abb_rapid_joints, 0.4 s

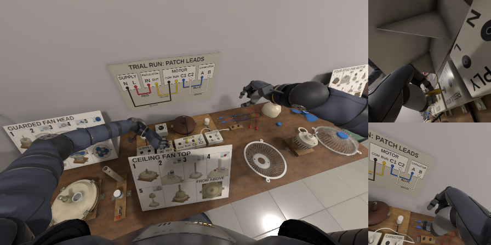R joints 84 76 -81 126 51 -49 67, 539 -251 374, 30 26 -92, 95 0 31, 14, tips 15 26 125, 15 68 126, 7 43 74, -10 40 66, -21 39 60. L joints 60 37 -95 67 -33 66 6, 495 98 84, 28 -73 -63, 91 42 -7, 1, tips 14 -34 124, 16 -56 126, 7 -45 63, -10 -42 56, -22 -42 51. Torso joints 807. Base. Head 0 50. Camera 127 0 714, 64 0 -77, 0 -100 0
T_ROB_R: MoveAbsJ [83.7,76.0,-81.2,126.1,50.6,-49.3,67.0], vmax, fine, tool0;
T_ROB_R: g_MoveTo 14.1;
T_ROB_R: Set_thumb [14.7,26.2,124.6];
T_ROB_R: Set_index [15.2,67.6,125.6];
T_ROB_R: Set_middle [6.6,43.0,74.1];
T_ROB_R: Set_ring [-10.2,40.1,66.0];
T_ROB_R: Set_little [-21.1,38.8,59.6];
T_ROB_L: MoveAbsJ [60.3,37.2,-95.0,66.6,-33.0,66.0,6.4], vmax, fine, tool0;
T_ROB_L: g_MoveTo 1.2;
T_ROB_L: Set_thumb [14.4,-34.4,123.7];
T_ROB_L: Set_index [16.0,-56.2,125.6];
T_ROB_L: Set_middle [6.8,-45.1,62.5];
T_ROB_L: Set_ring [-10.0,-42.4,56.1];
T_ROB_L: Set_little [-21.7,-41.9,51.3];
Set_torso [807.1];
Set_base [0.0,0.0,0.0];
Set_head [0.1,49.9];

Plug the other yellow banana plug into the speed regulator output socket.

T_ROB_R: MoveAbsJ [83.7,75.9,-81.2,126.0,50.6,-49.3,67.0], vmax, fine, tool0;
T_ROB_R: g_MoveTo 13.9;
T_ROB_R: Set_thumb [14.8,25.8,124.6];
T_ROB_R: Set_index [14.8,68.1,125.6];
T_ROB_R: Set_middle [6.6,43.1,74.0];
T_ROB_R: Set_ring [-10.3,40.0,65.8];
T_ROB_R: Set_little [-21.0,38.9,59.1];
T_ROB_L: MoveAbsJ [60.1,36.9,-95.0,66.1,-32.9,66.1,6.1], vmax, fine, tool0;
T_ROB_L: g_MoveTo 0.1;
T_ROB_L: Set_thumb [18.4,-51.4,117.7];
T_ROB_L: Set_index [19.1,-38.6,118.5];
T_ROB_L: Set_middle [6.8,-45.2,63.2];
T_ROB_L: Set_ring [-10.1,-42.6,55.8];
T_ROB_L: Set_little [-21.4,-41.8,51.3];
Set_head [0.1,49.8];
